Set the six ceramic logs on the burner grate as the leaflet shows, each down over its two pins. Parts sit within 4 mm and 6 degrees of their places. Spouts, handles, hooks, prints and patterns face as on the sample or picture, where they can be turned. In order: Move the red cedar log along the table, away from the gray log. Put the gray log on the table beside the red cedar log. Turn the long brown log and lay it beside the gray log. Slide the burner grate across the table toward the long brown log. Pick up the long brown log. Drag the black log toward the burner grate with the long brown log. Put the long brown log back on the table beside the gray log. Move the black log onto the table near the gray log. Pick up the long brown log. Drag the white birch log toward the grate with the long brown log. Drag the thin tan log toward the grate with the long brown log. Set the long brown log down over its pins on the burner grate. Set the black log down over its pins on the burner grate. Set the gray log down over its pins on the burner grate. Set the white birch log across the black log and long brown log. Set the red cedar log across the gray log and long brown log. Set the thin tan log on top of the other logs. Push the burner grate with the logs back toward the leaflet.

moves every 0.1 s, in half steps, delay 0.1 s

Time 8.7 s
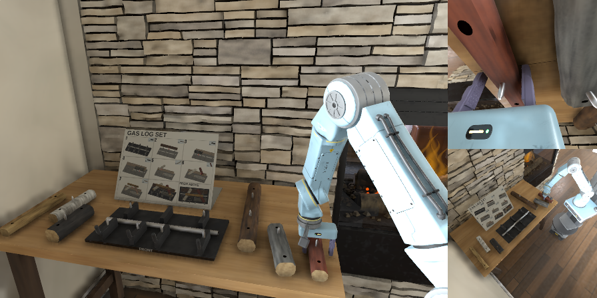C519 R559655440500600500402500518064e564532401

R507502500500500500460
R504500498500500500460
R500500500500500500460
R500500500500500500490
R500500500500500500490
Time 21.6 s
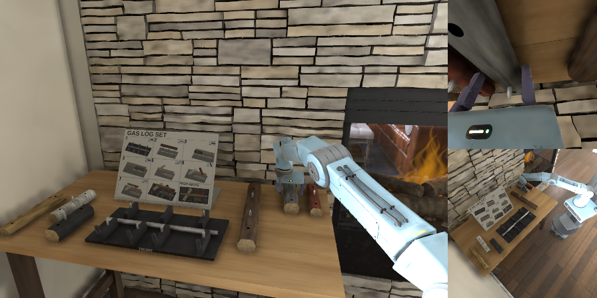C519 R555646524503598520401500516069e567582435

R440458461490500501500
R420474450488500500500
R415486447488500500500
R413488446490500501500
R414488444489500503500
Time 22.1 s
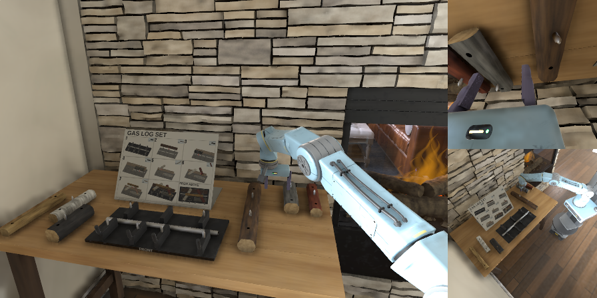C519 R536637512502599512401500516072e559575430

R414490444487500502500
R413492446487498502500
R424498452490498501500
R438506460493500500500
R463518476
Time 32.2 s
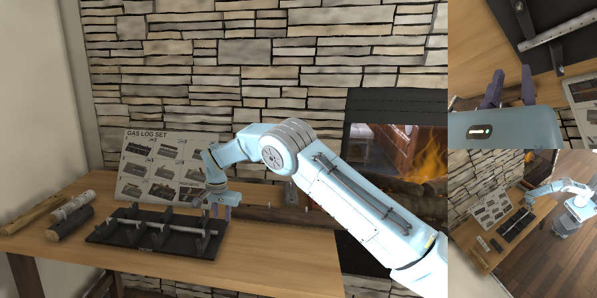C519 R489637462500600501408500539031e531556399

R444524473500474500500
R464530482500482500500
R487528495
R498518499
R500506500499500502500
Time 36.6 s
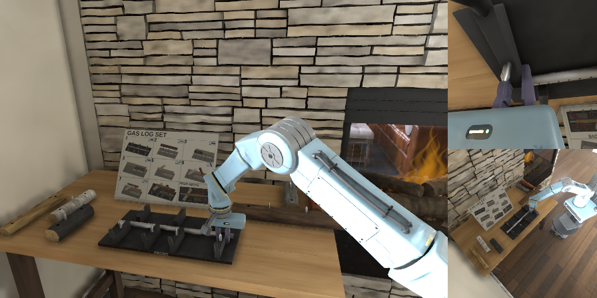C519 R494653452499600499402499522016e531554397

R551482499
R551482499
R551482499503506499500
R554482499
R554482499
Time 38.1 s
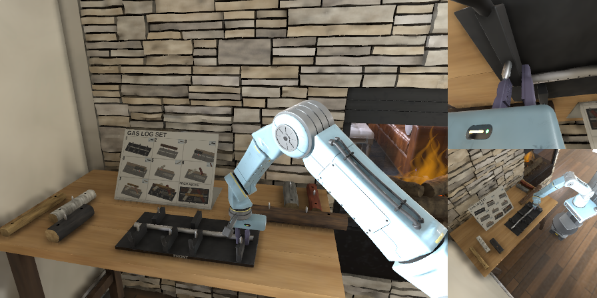C519 R509652449500600500402500521016e539545396

R554482499
R552482498500510500500
R552482498
R551484499
R551484499
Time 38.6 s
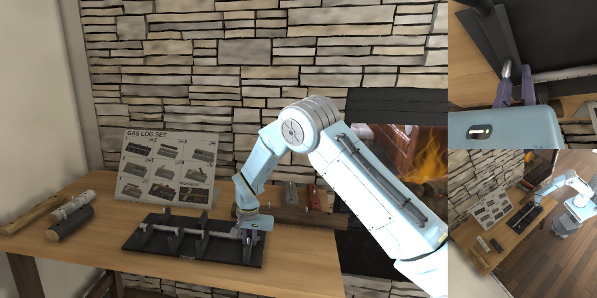C519 R515652448500600500402500522016e541543396

R552484498
R553484496
R555484497
R555484497
R555484497
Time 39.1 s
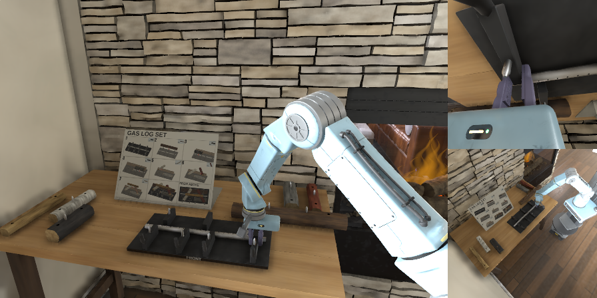C519 R519651447499600500402499521016e544541396

R555482497
R555482497
R555482497
R555482497
R555482497
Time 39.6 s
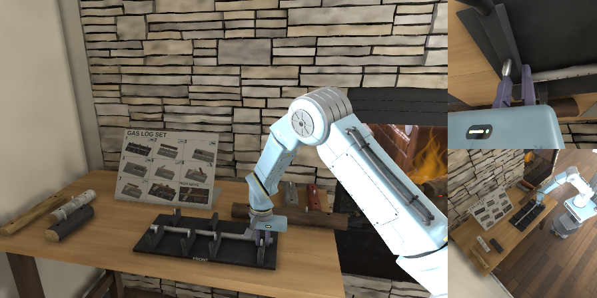C519 R524651446500600499402500521016e547539396

R553482496
R553482496
R555482497
R555482497
R553482496
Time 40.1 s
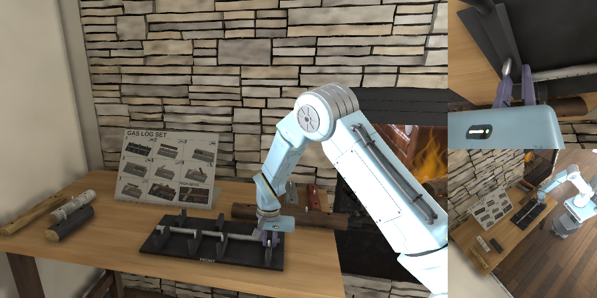C519 R530651445499600499402499521016e550537397

R554482494
R553482496
R553482496
R553482496
R553484496
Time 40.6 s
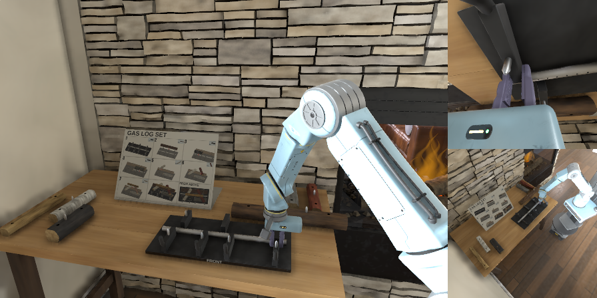C519 R535651444499600499402499522016e553535397

R551484495
R553484496
R556484495
R556482495
R554484494
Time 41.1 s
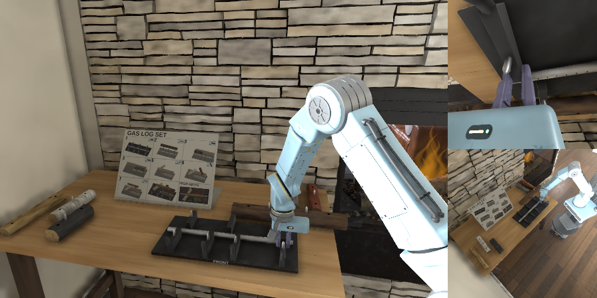C519 R540650443499600500402499521016e555533397

R551484495
R551484495
R554484494
R551484495
R551484495
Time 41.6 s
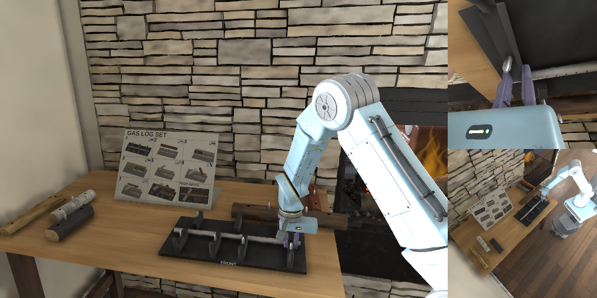C519 R545650442499600500402499521016e559532397

R552484493
R547484495
hold
hold
R529484498
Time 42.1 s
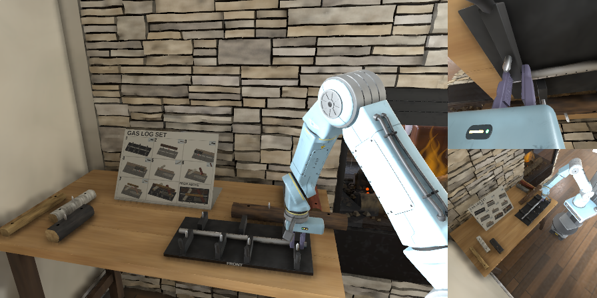C519 R549650441499600499402500522016e561531397

hold
R531484499
R536486498
R541486496
R544486495
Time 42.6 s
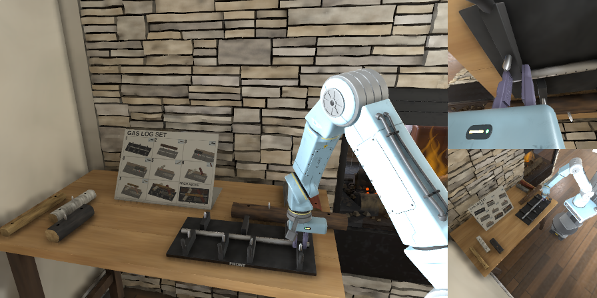C519 R551650440499600500402500522016e562530397

R548486493
R551486492
R552486493
R555486492
R555486492
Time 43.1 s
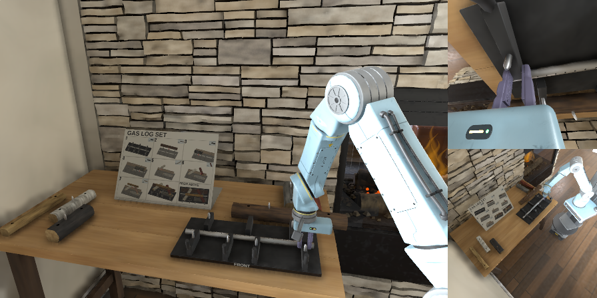C519 R555649439499600500402499521016e565529397

R555486492
R550486494
R551486495
R552486493
R555486492
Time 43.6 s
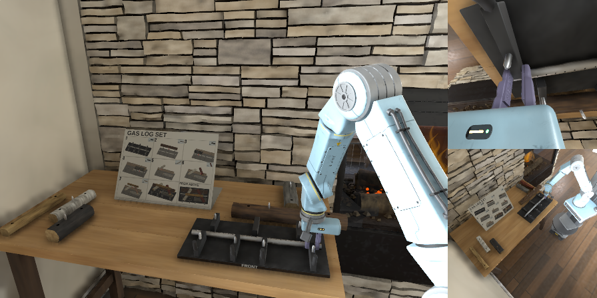C519 R560649438499600500402499521016e568528397

R553486491
R552486493
R552486493
R552486493
R545486494
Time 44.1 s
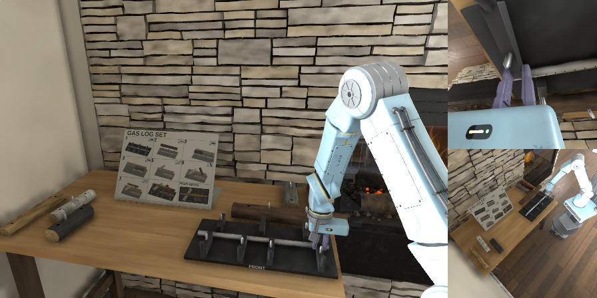C519 R566649437499600500402499521016e572527397

hold
R524490498
R511494502501510498516
R503494502
R502494504
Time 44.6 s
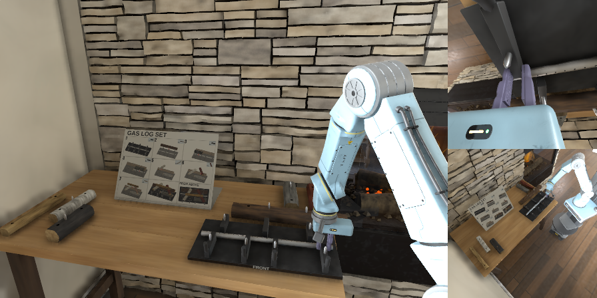C519 R568649437499600500403499523016e572527397

R501496503
R499496502
R497488501
R500478500
R500462500
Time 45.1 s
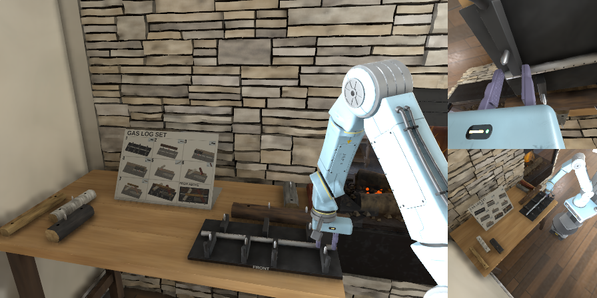C519 R567647437500600500403500526032e571526396

R500450500
R500456500
R500470500
R500486500
R500496500
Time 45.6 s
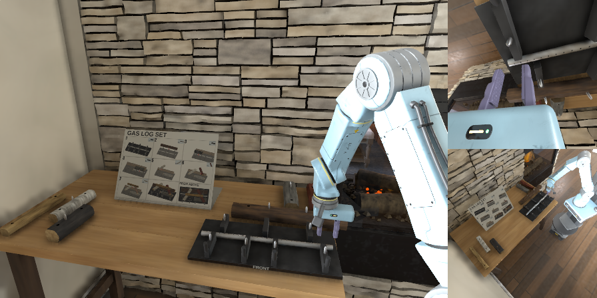C519 R567637437500600500403500526032e573521388

hold
hold
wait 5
R502500501497504501540
R504500500496510502500
R506500501494518503500
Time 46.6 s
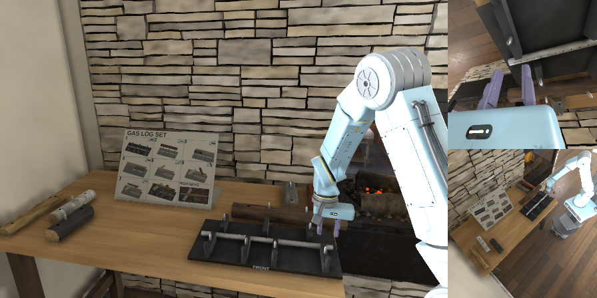C519 R568636437499600499404500528038e573521388

R509500501489526503500
R511500502486530504500
R513500501486532504500
R512500500484534504500
R509502501484532504500
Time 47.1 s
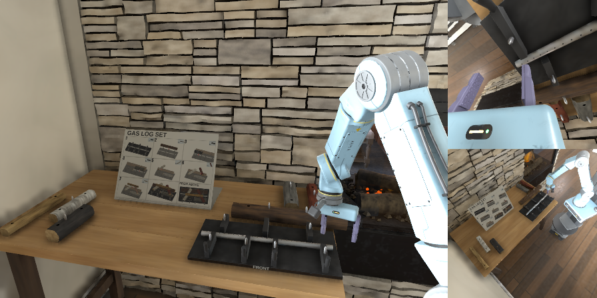C519 R571636437494599489415501552072e574522391

R510502503484532504500
R510500503484532504500
R509500505484534504500
R507502504484532504500
R505502503484532504500
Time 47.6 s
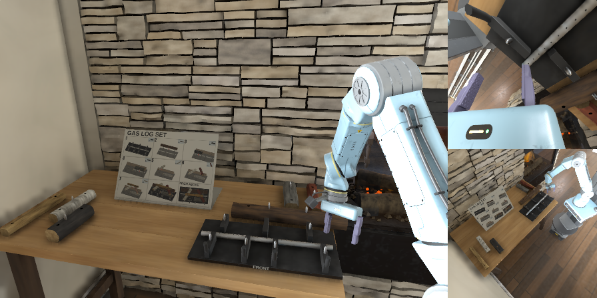C519 R573636438484596477435508576072e576525397

R507502504484532504500
R508502507483532506500
R507502508483532506500
R507502508481532505500
R507502508481530505500
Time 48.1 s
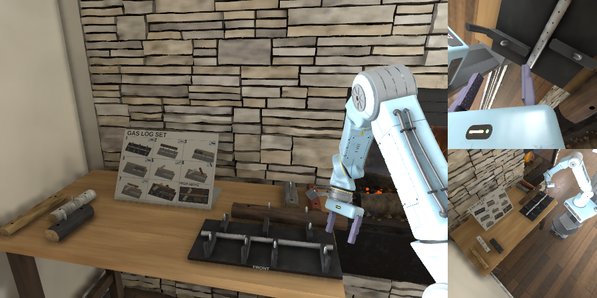C519 R575637440471590468460519590072e578529403

R506502510482530508500
R506502513482530508500
R508502514480532507500
R508502514480532507500
R508502514482530508500
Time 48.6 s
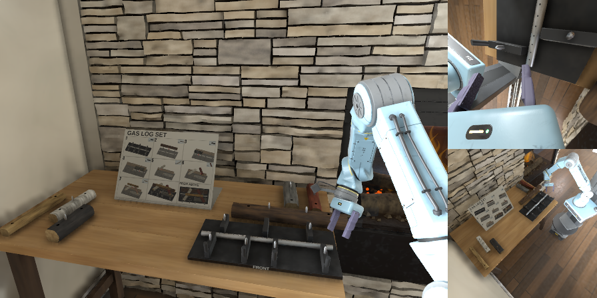C519 R577638443455581463486535593072e582535410

R510502515482530508500
R511502518482528508500
R512500519481528510500
R514500520479530509500
R515500518479530509500
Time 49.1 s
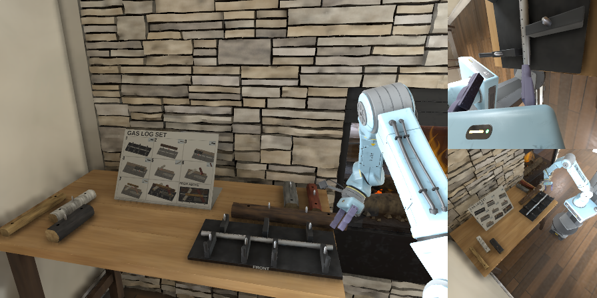C519 R580638448438570464508552585072e588540417

R518502517480528511500
R519500520480528511500
R520500521480528511500
R521500519480528511500
R524502518479528513500
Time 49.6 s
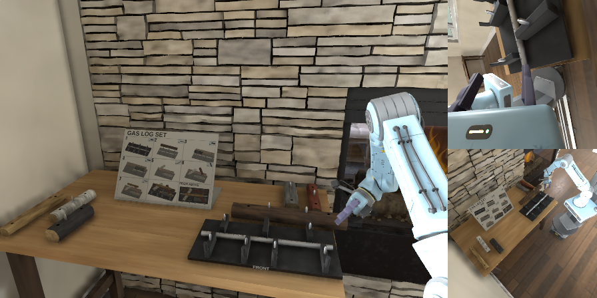C519 R585638453423556470524569568072e596547423

R525502521480526514500
R527502522480526514500
R529502521478528515500
R530502520479526516500
R532504521479526516500
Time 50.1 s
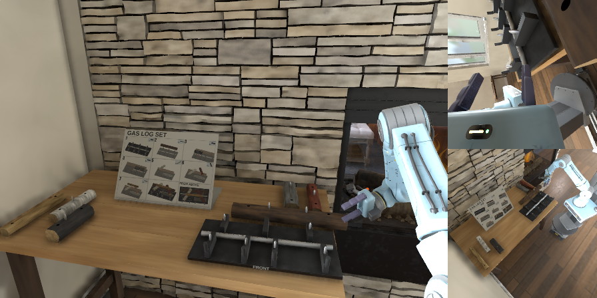C519 R592638459410540482528584546072e606554427

R534506522479526516500
R533508523480524519500
R534510522480524519500
R536512521482524520500
R535516523481526521500
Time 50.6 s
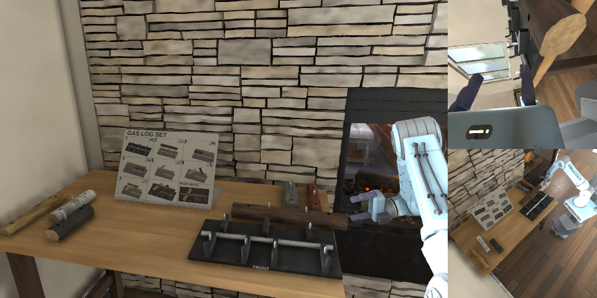C519 R602640465402522498521595522072e617563430

R536522525481526521500
R534530524483524522500
R528540523485522522500
R510556522488520516500
R491562520493514512500
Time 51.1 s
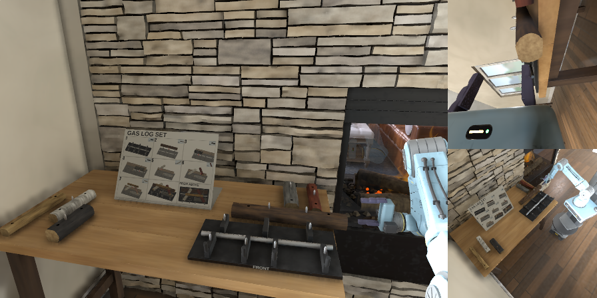C519 R610649472402503518504600503072e629577433

R481548512496508507500
R481530505
R487514502501500498500
hold
hold
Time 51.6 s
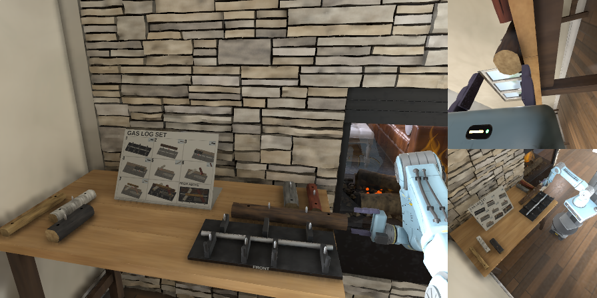C519 R607658474403499523500600500072e627587436

hold
hold
R487498502
R475498504
R464498507
R461500508
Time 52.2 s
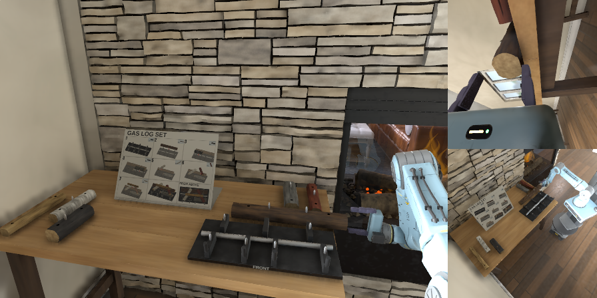C519 R603658475403500523500600501072e625587437

R464500507
R471500506498500499460
R484496504500500500460
R495494501500500500460
R502496501500500500460
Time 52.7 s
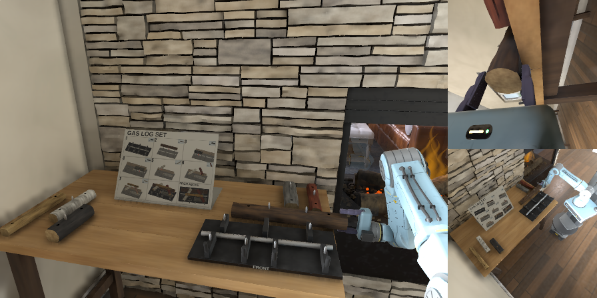C519 R596658476403500523500600500053e618586438

R500500500500500500460
R500500500500500500490
R500500500500500500490
R500500500500500500490
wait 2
R500494500501500503500
R500486500
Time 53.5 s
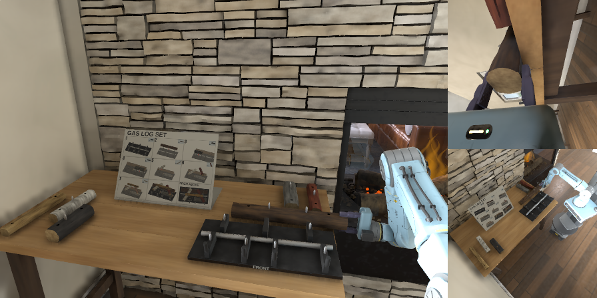C519 R596657476403500523500600500046e618586438

R500474500501500505500
R500468500
R500464500
R500458500502500513500
R500462500503500515500
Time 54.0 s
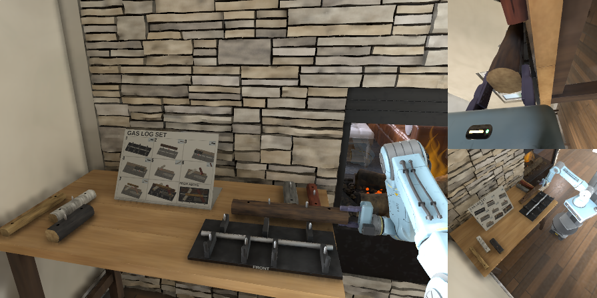C519 R596651476403502523502600500046e617580437

R499470502
R500484500
R500490500
hold
R499496502503500511500
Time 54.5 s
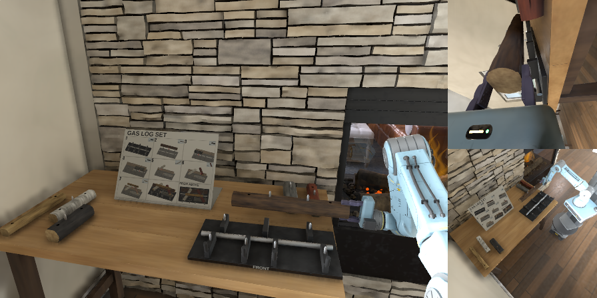C519 R596646476403499523499600500046e617576436

hold
hold
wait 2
R498494499
R498494499503500511500
hold
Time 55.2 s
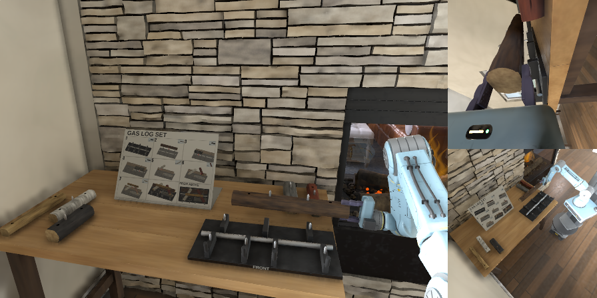C519 R596646476403498523498600501046e618576436

hold
hold
hold
R487490499
R470484499500500507500
